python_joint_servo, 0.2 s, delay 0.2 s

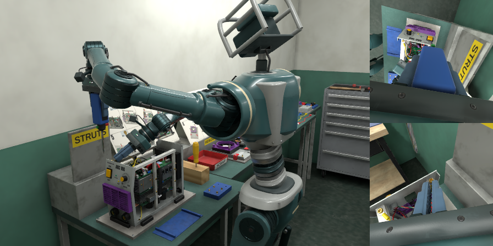R joints 79 -10 -97 78 -141 35 44, 452 296 1052, 39 75 -54, 91 -40 11, 5. L joints 121 58 -101 88 -74 106 -58, 462 352 1236, 0 -1 -100, 100 2 0, 43. Torso joints 489. Base. Camera -421 1026 1480, 59 -77 -26, -80 -60 -2
right.servo_j([1.383, -0.174, -1.698, 1.360, -2.455, 0.618, 0.761])
right.gripper.move(0.005)
left.servo_j([2.114, 1.016, -1.758, 1.535, -1.285, 1.856, -1.019])
left.gripper.move(0.043)
torso.move(0.489)
base.move(0.000, 0.000, 0.000)

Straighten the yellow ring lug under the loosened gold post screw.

right.servo_j([1.380, -0.175, -1.699, 1.357, -2.457, 0.617, 0.761])
right.gripper.move(0.000)
left.servo_j([2.087, 0.984, -1.750, 1.581, -1.273, 1.819, -0.944])
left.gripper.move(0.033)
